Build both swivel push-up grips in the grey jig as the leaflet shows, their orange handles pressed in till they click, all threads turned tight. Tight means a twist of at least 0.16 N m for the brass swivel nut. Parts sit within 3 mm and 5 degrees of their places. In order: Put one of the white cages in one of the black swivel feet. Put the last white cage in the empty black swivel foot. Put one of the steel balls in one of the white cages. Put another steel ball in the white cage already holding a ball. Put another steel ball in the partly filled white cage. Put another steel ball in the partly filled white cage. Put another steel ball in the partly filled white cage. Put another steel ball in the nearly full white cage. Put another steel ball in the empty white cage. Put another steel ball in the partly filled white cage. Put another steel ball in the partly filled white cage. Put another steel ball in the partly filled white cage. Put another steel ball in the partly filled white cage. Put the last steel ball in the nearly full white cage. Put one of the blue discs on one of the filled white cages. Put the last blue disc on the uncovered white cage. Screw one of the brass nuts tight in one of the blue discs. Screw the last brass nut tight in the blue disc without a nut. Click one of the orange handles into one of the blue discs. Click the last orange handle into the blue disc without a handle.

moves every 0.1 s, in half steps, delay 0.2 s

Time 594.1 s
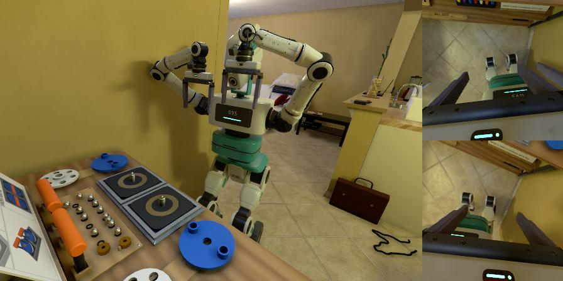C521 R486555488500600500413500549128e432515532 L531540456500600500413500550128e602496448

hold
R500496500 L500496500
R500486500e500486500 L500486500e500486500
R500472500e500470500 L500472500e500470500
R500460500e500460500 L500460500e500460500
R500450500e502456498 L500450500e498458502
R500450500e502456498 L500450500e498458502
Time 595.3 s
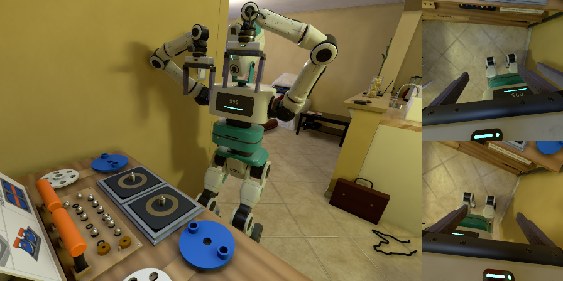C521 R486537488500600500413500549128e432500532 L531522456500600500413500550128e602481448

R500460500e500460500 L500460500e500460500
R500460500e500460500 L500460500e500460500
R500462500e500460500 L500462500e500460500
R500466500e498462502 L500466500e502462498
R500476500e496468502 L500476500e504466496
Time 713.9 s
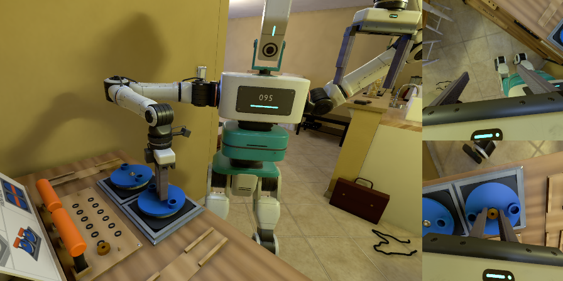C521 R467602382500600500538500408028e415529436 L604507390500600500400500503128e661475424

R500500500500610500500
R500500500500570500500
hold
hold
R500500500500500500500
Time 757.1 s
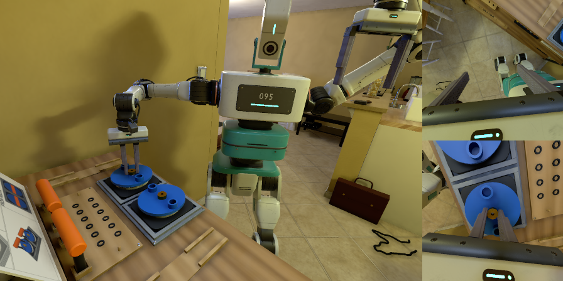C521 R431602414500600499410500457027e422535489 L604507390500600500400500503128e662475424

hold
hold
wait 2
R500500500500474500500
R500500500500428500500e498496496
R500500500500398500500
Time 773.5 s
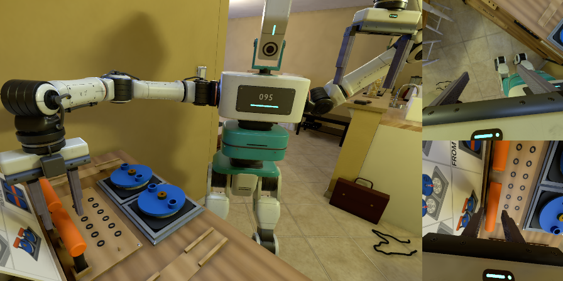C521 R424586336500600500566500575046e427523411 L604507390500600500400500503128e661475424

R498540500
R500538500
R500532500
R500526500
R500514500
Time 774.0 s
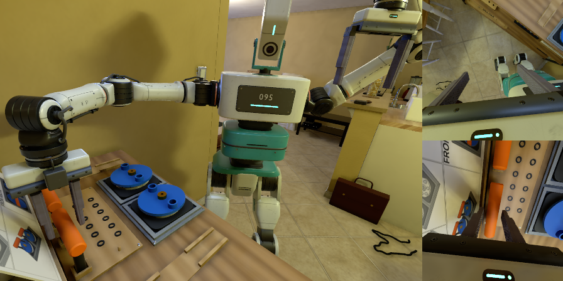C521 R424594336500600500567500575046e426526411 L604507390500600500400500503128e661475424

hold
hold
R500500500500500500475
hold
hold
hold
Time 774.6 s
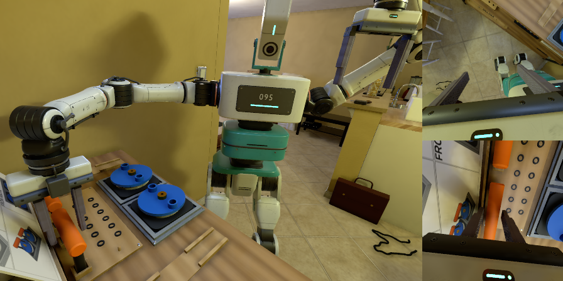C521 R424597336500600500567500575046e426527411 L604507390500600500400500503128e661475424

hold
hold
R500496500
R500474500
R502446502
R515424514
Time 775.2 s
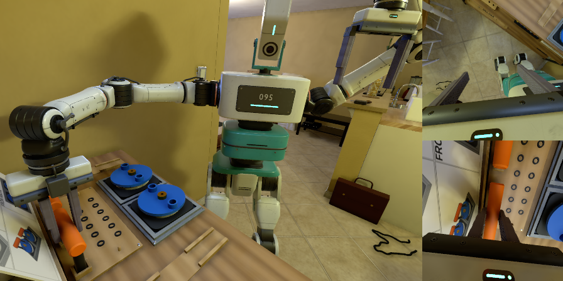C521 R424597336500600500567500575031e426527411 L604507390500600500400500503128e661475424

R531420532
R550444554
R566474570502500498500
R573492579
R575498581
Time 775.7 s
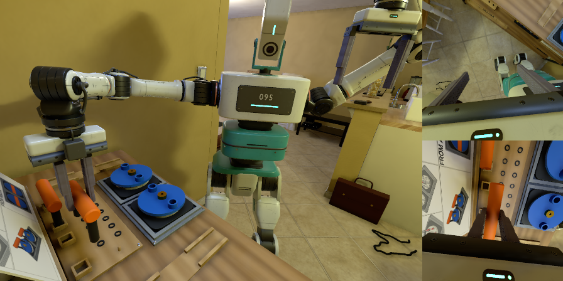C521 R432580344499600499567501575031e423522417 L604507390500600500400500503128e661475424

R577500581
R577500579e488498537
R574500577
R570500575
R563502566
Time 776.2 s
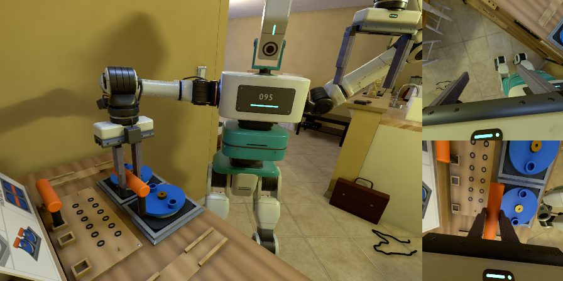C521 R452579366499600499566501575031e417523431 L604507390500600500400500503128e661475424

R552502554
R540506541
R527510527
R515508514
hold
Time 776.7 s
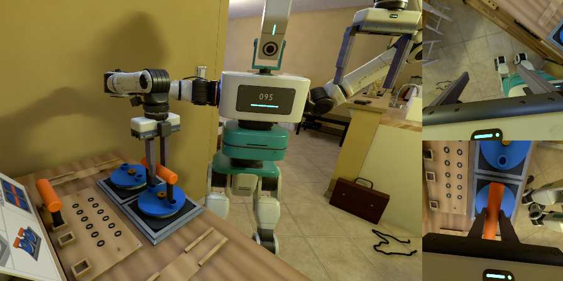C521 R466580381500600500566500575031e416524436 L604507390500600500400500503128e662475424

hold
hold
R500512500
R500524498
R500526498
R500524500
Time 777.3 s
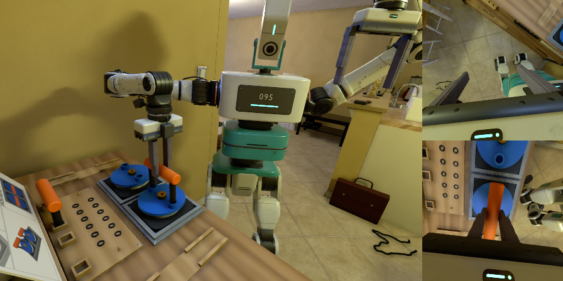C521 R467582382500600500567500575031e416524436 L604507390500600500400500503128e662475424

R500520500
R500514500
R500512500
R500516502
R500520500
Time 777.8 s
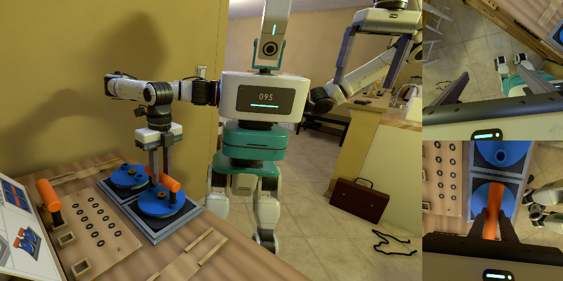C521 R467588381500600500566500575031e415525436 L604507390500600500400500503128e662475424

R500524500
R498526502
R500522500
R500514500
R500506500
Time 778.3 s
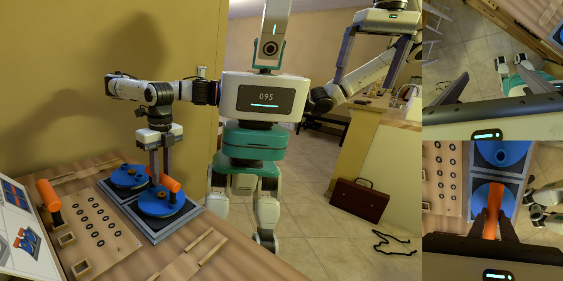C521 R467588382500600499566501575031e415526436 L605507390500600500400500503128e662475424

R500498500
R500492500
R500492500500500500500
R500492500
hold
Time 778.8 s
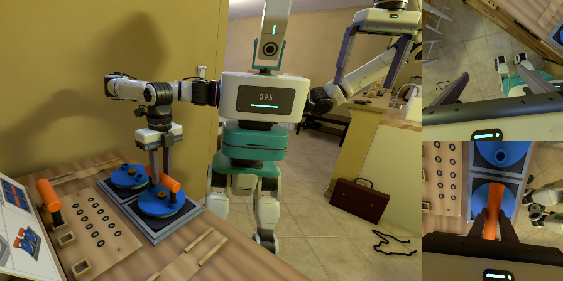C521 R467588382500600500566500575031e415526436 L604507390500600500400500503128e661475424

hold
hold
R500496500
R500500500500500500519
R500500500
hold
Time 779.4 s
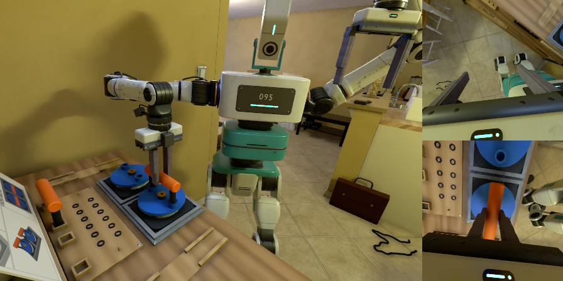C521 R467588382500600500566500575031e415526436 L604507390500600500400500503128e661475424

hold
hold
hold
R500498500
R500476500
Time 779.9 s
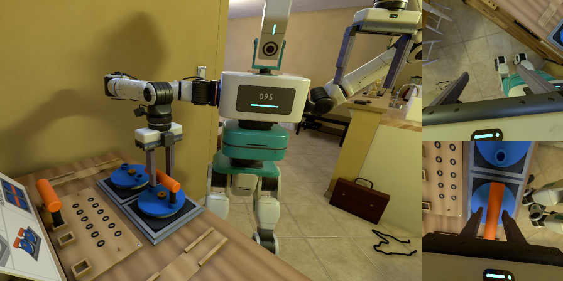C521 R467588382500600500566500575050e415526436 L604507390500600500400500503128e662475424

R496454500
R474442495
R447444490
R421466485
R406490481502500500496
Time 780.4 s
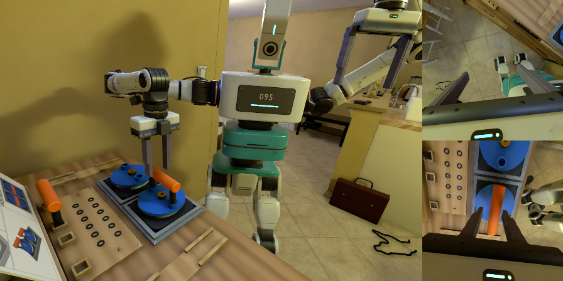C521 R463578381500600500566500575050e415524437 L605507390500600500400500503128e662475424

R398500480
R398500480500500502500
R398500480
R396500478
R396500478
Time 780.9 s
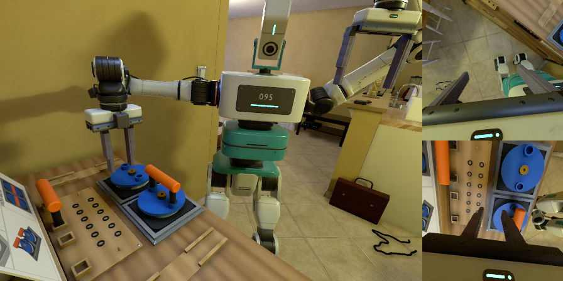C521 R437575375501600500566499575046e414526444 L604507390500600500400500503128e662475424

R398502478
R398502478
R398502478e505488478 Le500500500
R402506479
R412512480
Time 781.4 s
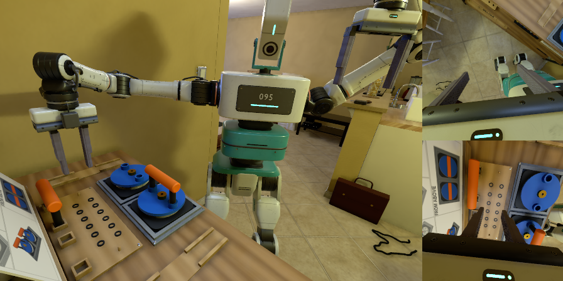C521 R409575370501600501566499575046e414526443 L604507390500600500400500503128e662475424

R433530486
R455542489
R477544493
R490538497
R498522500
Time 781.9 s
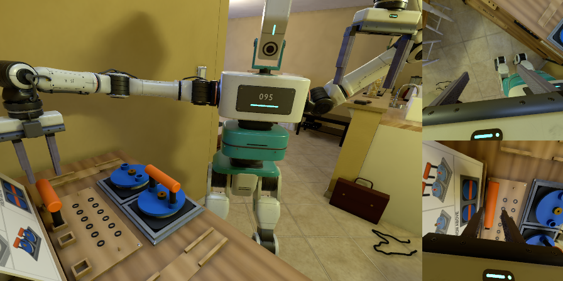C521 R391582366501600501566499575046e416524436 L604507390500600500400500503128e662475424

R500506500
hold
hold
R500516496
R500532496
R500540496
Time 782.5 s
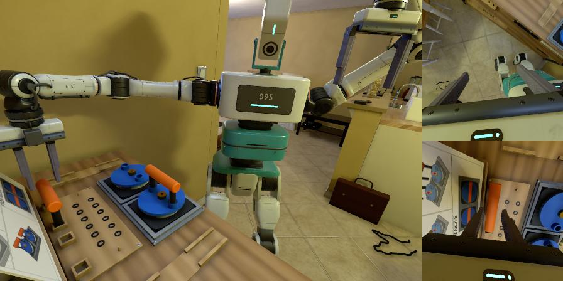C521 R390586366500600500566500575046e415525436 L604507390500600500400500503128e662475424

R500540498
R500534500
R500526500
R500514500
hold
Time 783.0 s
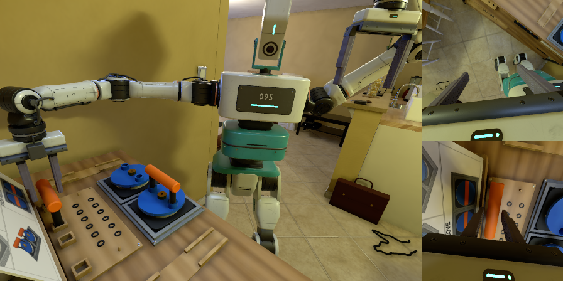C521 R390595365500600500566500575046e415527436 L604507390500600500400500503128e662475424

hold
R500500500498502500475
hold
R500500500500500500500
hold
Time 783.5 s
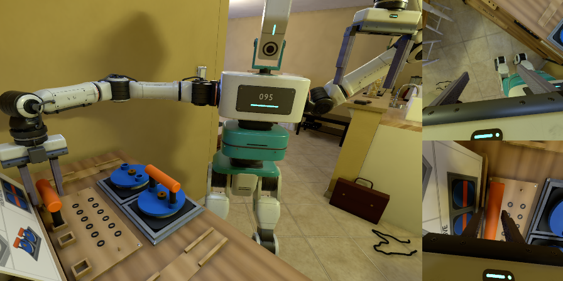C521 R390597365500600500567501574046e415528436 L604507390500600500400500503128e662475424

hold
hold
R500496500
R500474500
R502446502
R514426516
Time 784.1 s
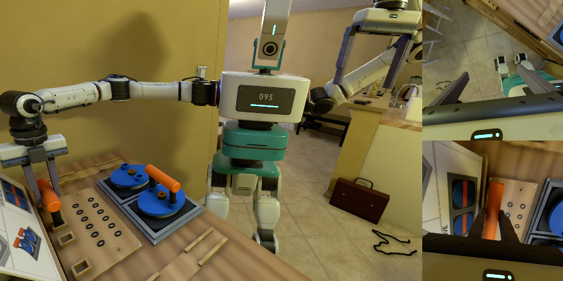C521 R390597365500600500567500574031e415528436 L604507390500600500400500503128e662475424

R528420533
R546444558
R564476576
R571494583
R573498585
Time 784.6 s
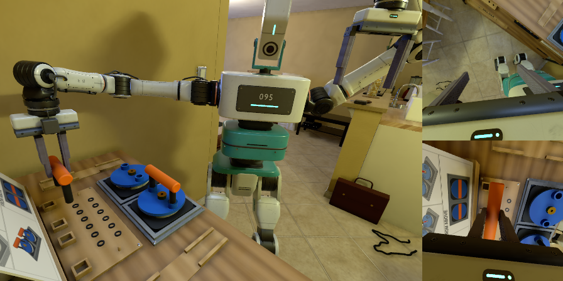C521 R398580374499600499567502574031e414526445 L604507390500600500400500503128e661475424

R573500585e507522579
R573502585e512524574
R569502580e514522568
R568502576e517512564
R558502569e519498563
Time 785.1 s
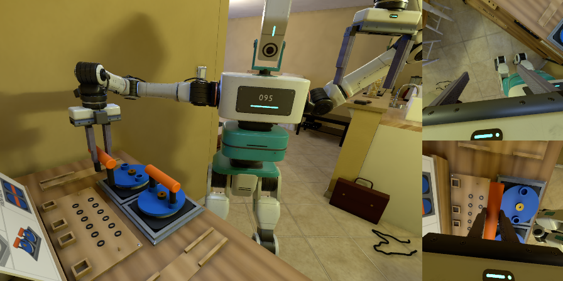C521 R417580397498600499567502574031e415531469 L604507390500600500400500503128e661476424

R548502558e518486552
R537506543e515480540
R527510529e513478530
R513506514
R504502504
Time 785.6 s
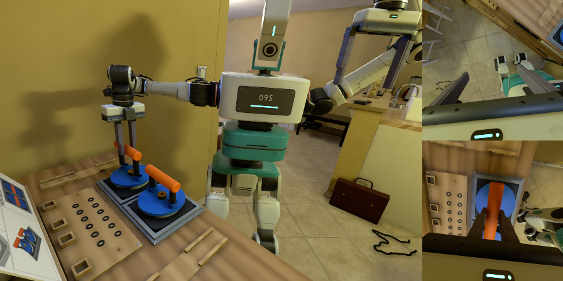C521 R430581413499600500567501574031e420531485 L604507390500600500400500503128e661476424

hold
hold
R500510500
R498522500
R498526502
R500524500
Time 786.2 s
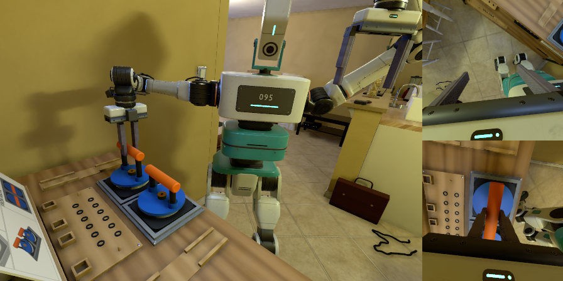C521 R431582414500600500567501574031e421529487 L604507390500600500400500503128e661475424

R500520500
R500514500
R500512500
R500516502502500498500
R500522502
